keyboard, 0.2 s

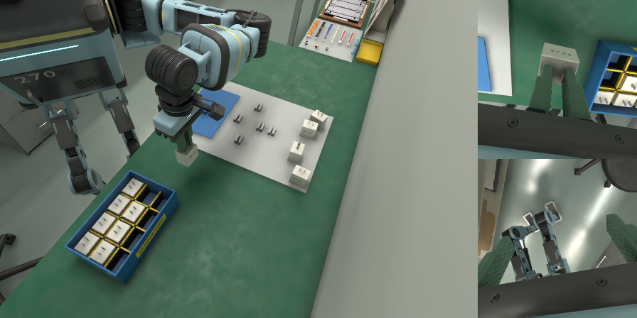R -676 424 374, 0 100 0, -98 0 -18, 110. L -101 527 423, 0 100 0, -50 0 -87, 13. Base. Camera 682, 4 81 59, 100 -5 0

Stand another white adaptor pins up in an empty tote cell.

L> a35 f2 s29 q2 x13
